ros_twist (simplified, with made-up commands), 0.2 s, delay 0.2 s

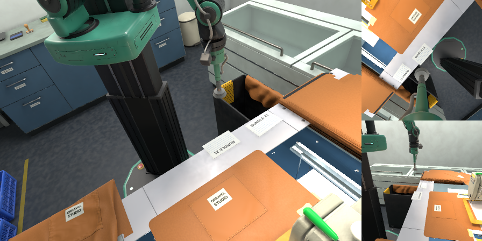R 66 423 219, 1 0 -100, 0 -100 0, 40. Camera 668 553 725, -65 -32 -69, -25 95 -20

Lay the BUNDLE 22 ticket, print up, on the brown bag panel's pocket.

twist: {linear: {x: -0.071, y: 0.122, z: -0.165}, angular: {x: 0.00, y: 0.00, z: 0.00}}
gripper: {position: 0.040}
